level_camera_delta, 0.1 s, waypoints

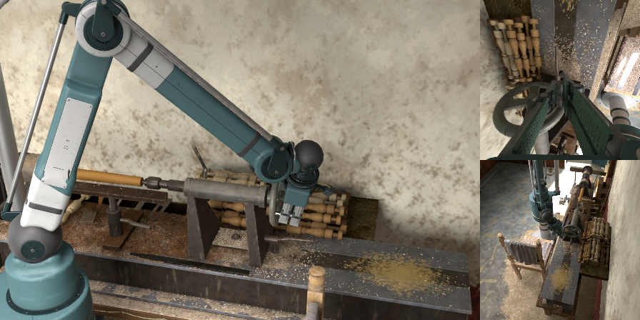R 139 1075 1630, -10 90 42, -23 39 -89, 14. Camera 1274, -1 48 88, 100 1 0

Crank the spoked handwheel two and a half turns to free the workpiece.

R504538517498500501486
